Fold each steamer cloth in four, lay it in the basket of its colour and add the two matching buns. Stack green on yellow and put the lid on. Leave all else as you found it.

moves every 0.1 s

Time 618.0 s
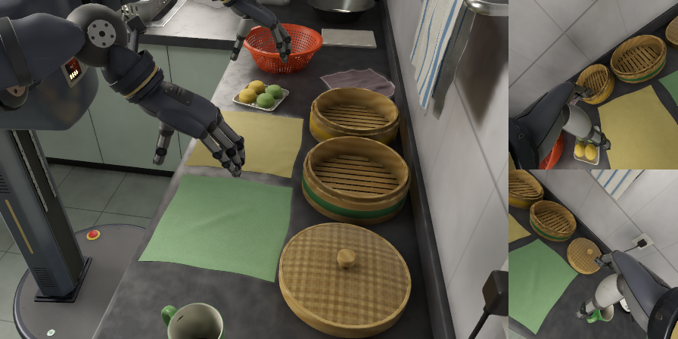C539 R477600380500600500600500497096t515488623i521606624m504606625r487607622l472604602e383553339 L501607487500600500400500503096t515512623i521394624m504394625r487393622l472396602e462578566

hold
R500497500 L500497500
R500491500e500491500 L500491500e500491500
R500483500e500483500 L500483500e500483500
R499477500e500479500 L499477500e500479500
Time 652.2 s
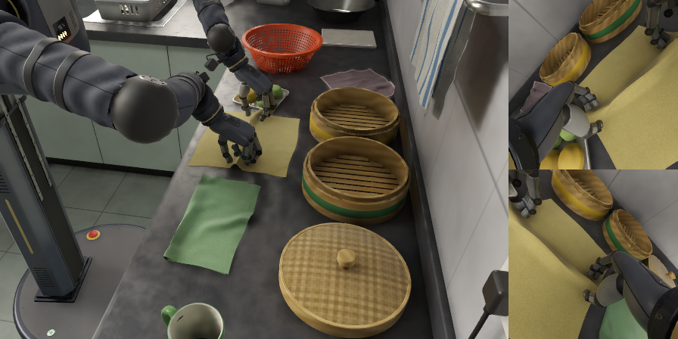C539 R490659458500600500600500497026t515524624i524565626m506566625r490541566l478540559e460580383 L500659509500600499407500537027t515476624i524433625m506434625r490460566l478461559e447576585

Rt500504500i500494500m500496500 Lt500496500i500504500m500504500
Rt500504500i500494500m500496500 Lt500496500i500504500m500504500
Rt500504500i500494499m500496500 Li499504500m500504500
Rt500504500i500494499m500496500 Lt500496500i499504500m500504500
Rt500504500i500494500m500496500 Lt500496500i499505500m500504500
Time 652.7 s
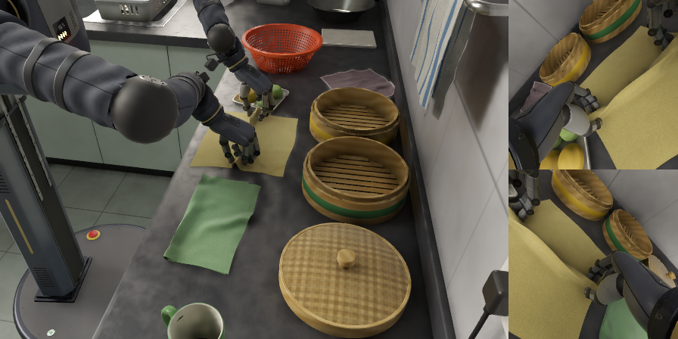C539 R490659458500600500600500497014t515529624i524557625m506560625r490541566l478540559e460580383 L500659509500600499407500537017t515471624i524438625m506440625r490460566l478461559e447576585

Rt500505500m500496500 Li500505500m500504500
Rt500505500i499495500m500496500 Lt500496500i500505500m500504500
Rt500505500i499494499m500496500 Lt500496500i500505500m500504500
Rt500505500i500494499m500495500 Lt500496500i500505500m500504500
Rt500506500i500495499m500495500 Lt500496500i500505500m500504500
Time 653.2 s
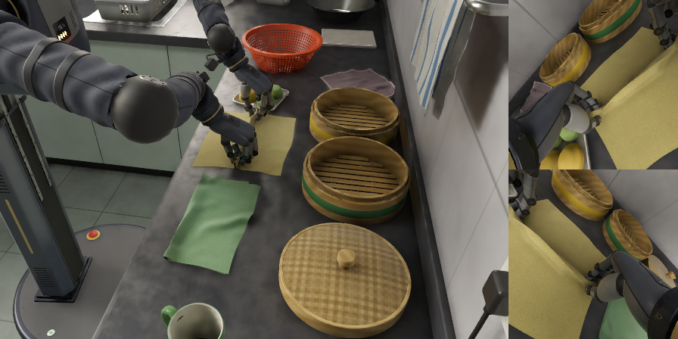C539 R490659458500600500600500497002t515534625i524550626m506553625r490541566l478540559e460580383 L500659509500600499407500537005t515466624i524445625m506446625r490460566l478461559e447576585

Rt500506500m500495500 Lt500496500i500505500m500504500
Rt500502500i499497499m500495500 L500503501t500496500i500505499m500505500
Rt501511497i498494498m500496498 Lt500495500i500506499m500505500
Rt502526490i495487495m499489494r500500498l501500498 Lt500494500m500505500
Rt504538481i493482491m498483489r500500497 Lt501489496i498505498m500505497r500500499
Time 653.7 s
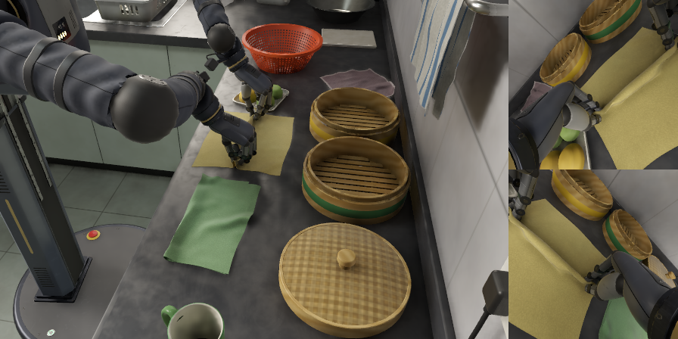C539 R490659458500600500600500497000t515536625i525549625m507550626r490541565l478540559e460580383 L500659509500600499407500537000t515464626i525450626m506450626r490460566l478461559e448576585

Rt505540479i492480490m498482489l501500497 Lt503473489i495512495m499512493r500500497l501499498
R500502499r500500497 L499503501t505461480i493519491m497519488
R500500499r500500497l500500498 L500500502t505460479i493520490m498520488r500500497l501499497
R500495498l500500498 L501495502r500500497
R501488498r500500497l500501498e501490498 L501488501l500500498
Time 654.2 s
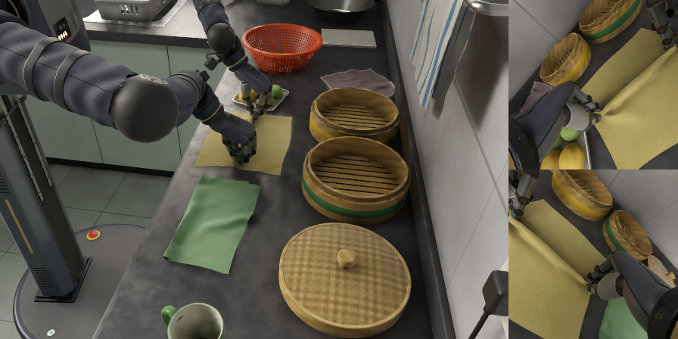C539 R490658458500600500600500497000t515538624i524548625m506549625r490541561l479540555e460579383 L500658509500600500407500537000t515463625i524451625m506451626r490460562l479460556e447575585

R504480498l501501498e502483499 L504479500r500500497l500500498
R508472498r500501497l500501498 L509472499r500500497l500500498
R513466497l500501498 L514467497l500499498
R517463496r500501498 L517463496r500499497l500499498
R519461496l500501498 L518461496l500499498
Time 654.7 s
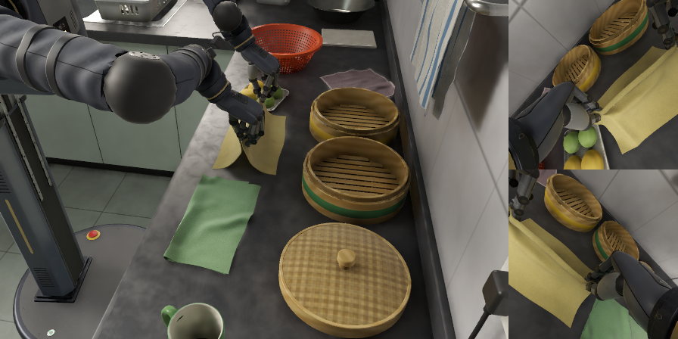C539 R495642457500600500600500497000t515538624i524548625m506550625r490541557l478541552e460569380 L505642507500600500407500537000t515462625i525451625m506451626r491459559l479459553e448567585

R518461496r500501499e499475496 L518461496l500499498e505476494
R516465497e498477497 L516465496r499499499
R512473498r499501499e499484500 L512473497
R507483499 L508484499r499499499
R504492499 L504492499r500499499
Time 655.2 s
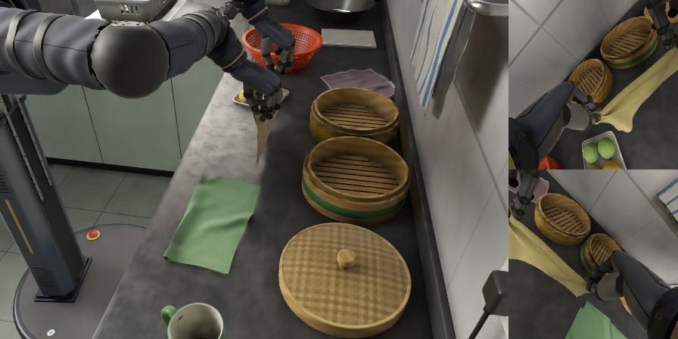C539 R503626455500600500600500497000t515538624i524548625m506550625r490542556l478542551e459559379 L513626506500600500407500537000t515462625i525451625m506451626r490458557l478458551e450558583

hold
hold
hold
hold
hold
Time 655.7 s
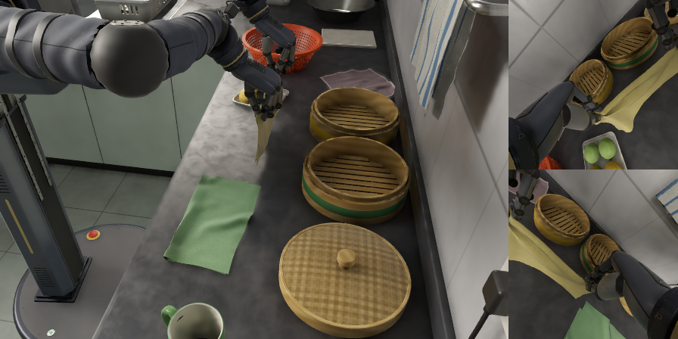C539 R503625455500600500600500497000t515538624i524548625m506550625r490542556l478542551e459559379 L513625506500600500407500537000t515462625i525451625m506451626r490458556l478458551e450557583

R500500500 L499501500
hold
L499500500
hold
hold
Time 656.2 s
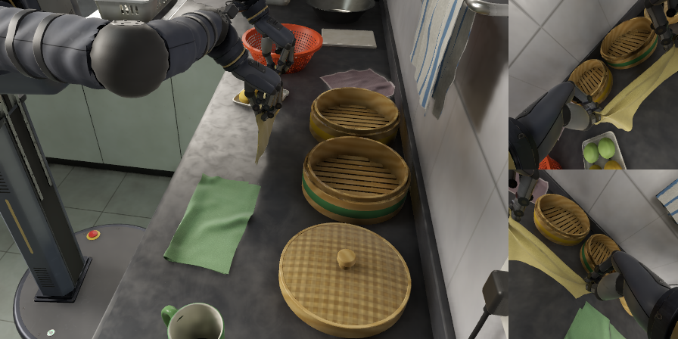C539 R503625455500600500600500497000t515538624i524548625m506550625r490542556l478542551e459559379 L513625506500600500407500537000t515462625i525451625m506451626r490458556l478458551e450558583

hold
hold
hold
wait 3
R495510501499500498500 L495510501500500497500
R489520502499500495500 L489520502499500495500
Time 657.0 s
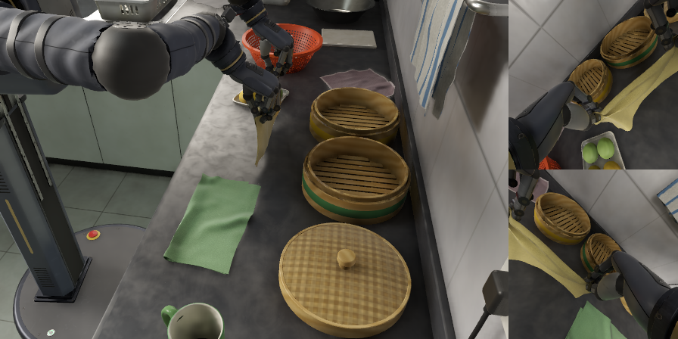C539 R502628455502600499600498497000t515538624i524548625m506550625r490542556l478542551e459560379 L511628506502600500407502537000t515462625i525451625m506451626r490458556l478458551e450559583

R480527504499500493500 L480527504499500494500
R473530506499500492500 L473530506498500492500
R470531507498500492500e505523512 L470532506498500492500
R469531507498500492500e506522518 L469531506498500492500
R470530506498500492500 L470529507499500492500
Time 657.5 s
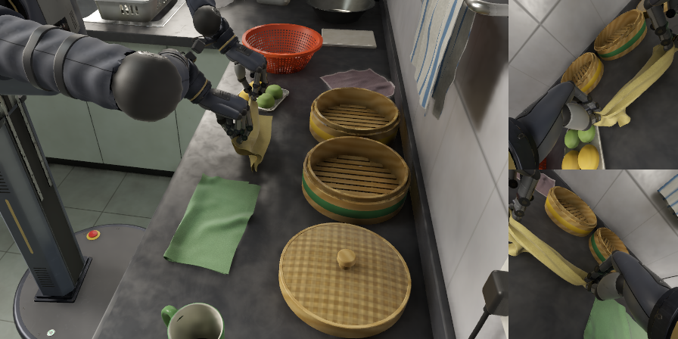C539 R487645459517598496598483498000t515538624i524548625m506550625r490542556l478542551e462572384 L497645509517599496408517537000t515462625i525451625m506452625r490458556l478458551e442572591

R471527505498500492500 L471527506499500492500
R472523505498500492500 L472524505498500492500e482521509
R473520506499500492500 L474520505498500491500e482519508
R477517505499500493500 L477516505499500492500e484517506
R481513504498500494500 L482513504499500494500e487513505
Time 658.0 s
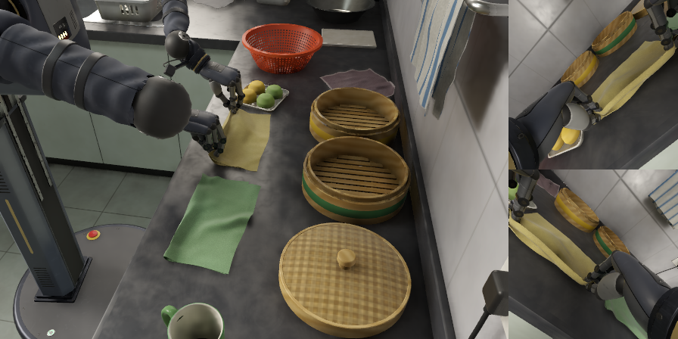C539 R474656462531595494595468498000t515538624i524548625m506549625r490542556l478542551e462586395 L483656512531595494412531536000t515462625i525451625m506452625r490458556l478458551e432584596

R490507502 L490507502499501496500e493506502
R497503500500500499500 Le497502501
R500501499 L500501500500500500500
hold
L500500500
Rt505537480i493482491m499484489r500501500 Li493518491m498517489
Rt503524488i497493496m500494494r500500502l500499501 L500499500t503474488i496508496m499506494r500500502l500501501
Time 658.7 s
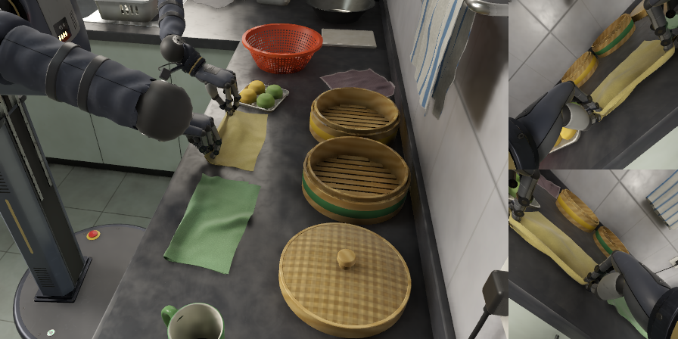C539 R472657462533594493594467499000t515538624i524548625m506549625r490543556l478542551e462589397 L482657512533594493413534536000t515463625i525451625m506452625r490458556l478458551e430586596

R500499500t501498498i500513501m501514499r500499503l501498505 Lt501500498i500487501m500485500r500502506l501502503
Rt500478501i501527501m500523501r500498508l501497506 L500499500t500520500i501473501m500475501l501502507
R500499500t500473501i500525500m500528501r500499505l501498507 Lt500526500i500475500m500472500r500502508
R500499500t499477501i499519499 Li499482499m500480500
R499497500t500491500i499509499m500509500r500500502 L499497500t500511500i499492499m500491500r500500502l500500502
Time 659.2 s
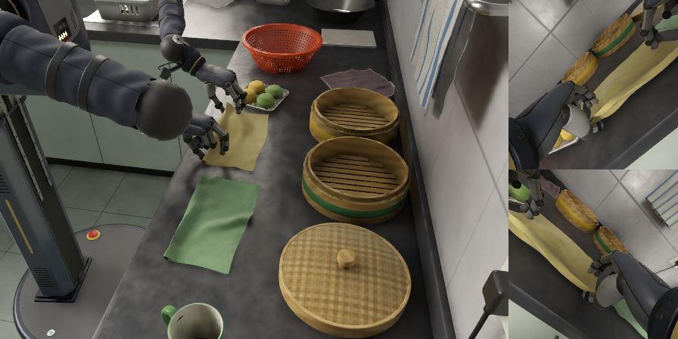C539 R472656462533594493594466498038t515520625i525573626m506574625r490541563l479539558e462589397 L482657512533594493413534536037t515478624i524427626m506426625r490460564l479461558e430586596

R498491500t500495500i499504500m500501500r500500502l500500501 L497491500t500507500m500498500r500500501
R497481500t500499500e503489500 L496481500t500504500l500500501
R495473497499498500500r500500502e504481495 L495471498501504501500t501500500r500500501
R494469493499495502500t500501500r500499501e502476486 L494467495502508503500t500499500
R496474486499490504500e498470472 L494474492503511504500t500498500
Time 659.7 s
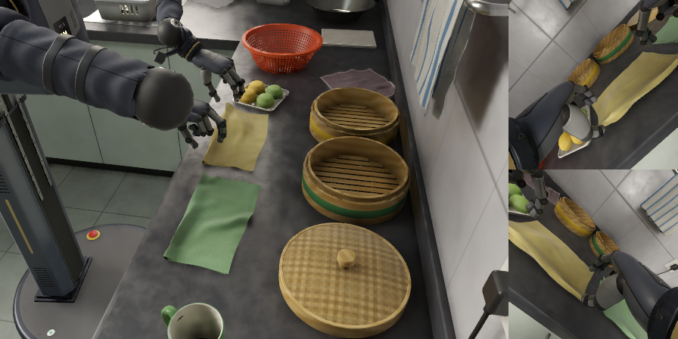C539 R470645460532594494595468502049t515514624i524579625m506579625r490541566l478539559e463581394 L480645511531595493414531541050t515486624i524422625m506421625r490460566l479461559e428579599

R499482480499486505500e492466461 L496483491503512504500
R501488477498484505500e486466455 L497489491503512504500
R502491478498483505500e481466453 L497492492503512504500
R505493479498483506500e473473451 L498493492503512504500e502494500
R507493479498483506500e466481450 L498493491503512504500e508485498
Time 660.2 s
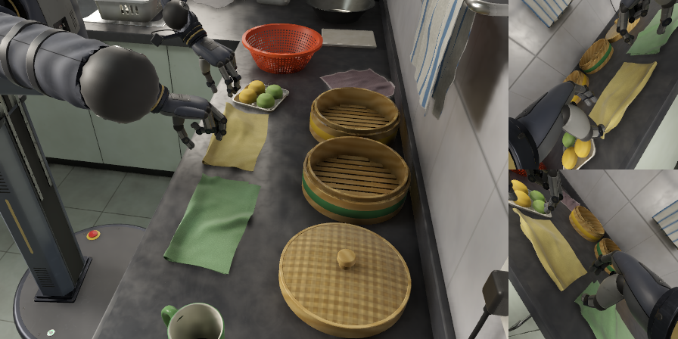C539 R471639449524597499592478532049t515515624i524579625m506579625r490540566l478539559e455564370 L477639506522597492424522562049t515485624i524422625m506421625r490460566l479461559e429572600

R505493477498483506500e461485452 L497493490503513505500
R500493475499483506500e457488456 L498492490503514505500
R495494475499484506500e456491460 L498493490503514505500
R491493476498483506500e457491467 L497493490503514505500
R492493477498483506500e461487474 L497494490504514505500
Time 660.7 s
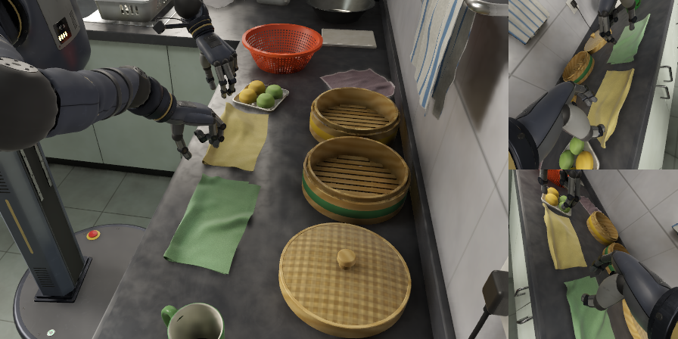C539 R470635437514599501581488557049t515515624i524579625m506579625r490540566l478539559e432557347 L476635501512599494440513579049t515485624i524422625m506421625r490460566l479461559e436560596

R496494477498483506500e467485482 L498494490504513505500e515481488
R499494477498483506500e473483488 L498493490503513505500e512486489
R500493478499483506500e480480493 L498493490503514505500e512487487
R500493480499485505500e485483496 L498494490503513504500e511492489
R500494483499488504500e489491497 L498494491502510503500e508498492
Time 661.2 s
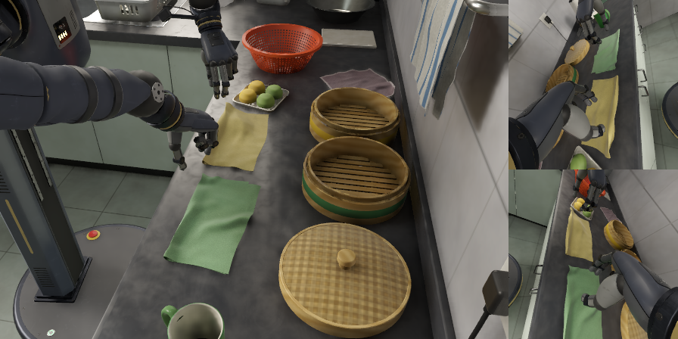C539 R468631424503600501558498582049t515515624i524579625m506578625r490540566l478539559e418548341 L474631495502600499464502593049t515485624i524422625m506421625r490460566l479461559e443552589

R500497491499492503500e495498498 L498497495501506502500e504501496
R499499497e499500500
R499500500
hold
hold
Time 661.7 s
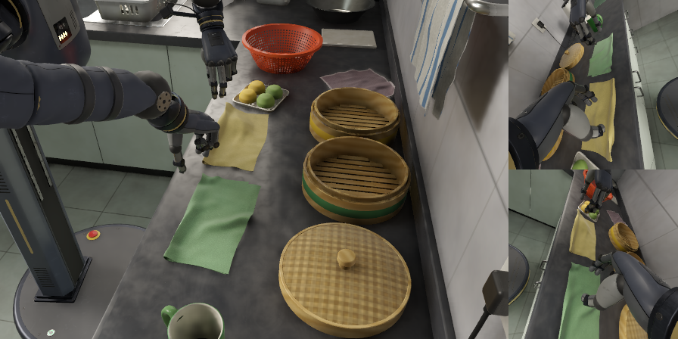C539 R468630421500600500552500585049t515515624i524579625m506578625r490540566l478539559e416548341 L474631494500600500469500595049t515485624i524422625m506421625r490460566l479461559e445552588

hold
B504500496
B516500485
B528499473
B533499468
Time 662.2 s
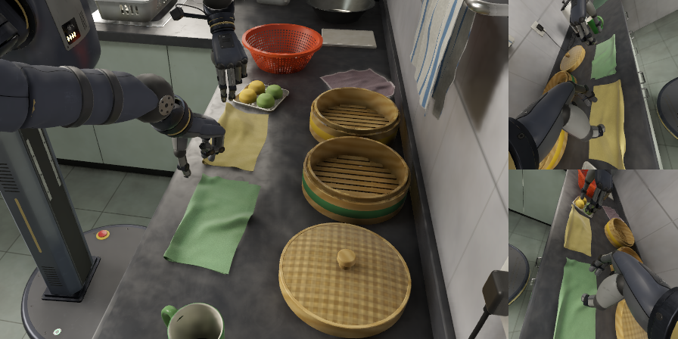C539 R472630416500600500557500582049t515515624i524579625m506578625r490540566l478539559e417548338 L483630488500600499474501597049t515485624i524422625m506421625r490460566l479461559e456552584

B526499476
B512500490
hold
hold
hold
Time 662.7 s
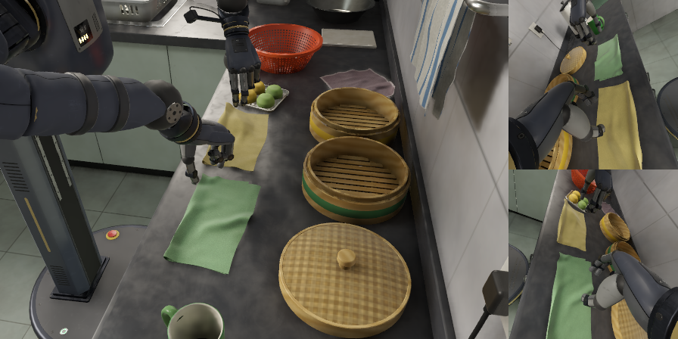C539 R475630412500600500559500581049t515515624i524579625m506578625r490540566l478539559e418548336 L488630484500600500477500597049t515485624i524422625m506421625r490460566l479461559e468552580

hold
hold
hold
hold
hold
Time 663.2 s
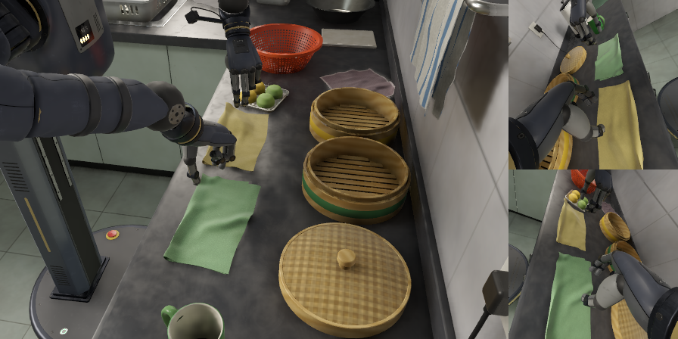C539 R476630412500600500559500581049t515515624i524579625m506578625r490540566l478539559e418548336 L488631484500600500477500597049t515485624i524422625m506421625r490460566l479461559e467552580

hold
R503509498500495500500e504507500 L502509499500505500500
R504517497500490500500e507513500 L502517499500511500500
R504522497500488500500e509518500 L502521499500514500500
R504523498500486500500e511519501 L502523499500515500500
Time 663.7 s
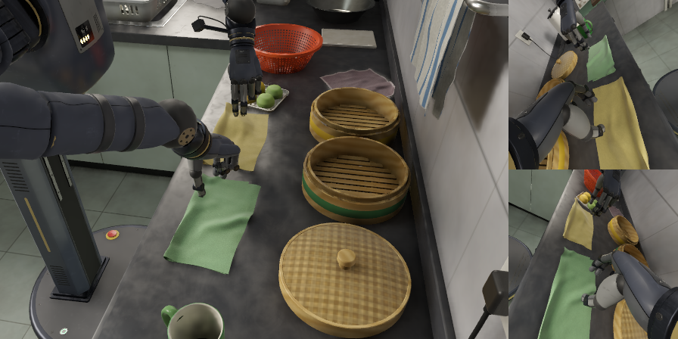C539 R478638411500600500546500589049t515515624i524579625m506578625r490540566l478539559e421553336 L489638484500600500493500600049t515485624i524422625m506421625r490460566l479461559e470555578

R504524497500485500500e510522501 L502524499500516500500
R504524496500485500500e510523502 L502524499500516500500
R504521497500487500500e509520502 L501521499500515500500
R503517498500489500500e507518501 L501517499500512500500
R501510499 L500510500500507500500
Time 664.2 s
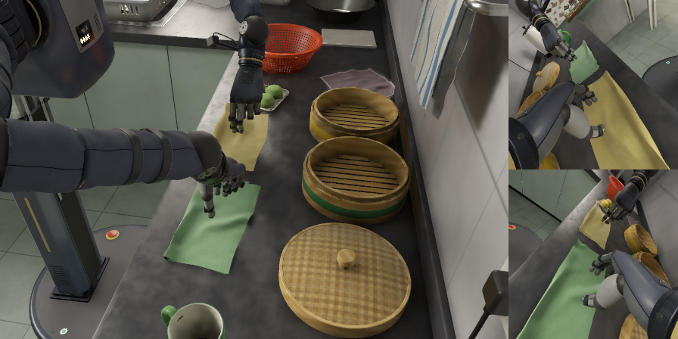C539 R480649410499600500525500597049t515515624i524579625m506578625r490540566l478539559e426564337 L490649483500600500518500598049t515485624i524422625m506421625r490460566l479461559e474566573

R500503500500498499500
hold
L500500500
R500501500 L500501500
R500506499 L500506500
